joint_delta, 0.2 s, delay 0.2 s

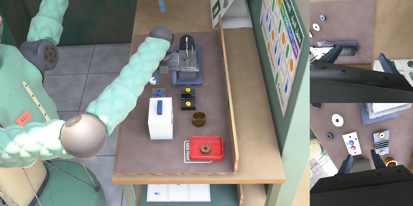R joints 114 4 -97 94 -67 83 -18, 632 258 120, 0 0 -100, 96 26 0, 55. L joints 16 113 -1 111 117 -96 19, 534 619 238, 0 0 -100, 0 100 0, 110. Torso joints 473. Camera 1005 -724 1125, -27 62 -73, 95 31 -9

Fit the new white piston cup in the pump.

R496428495510495462574500 L500500500501500501501500
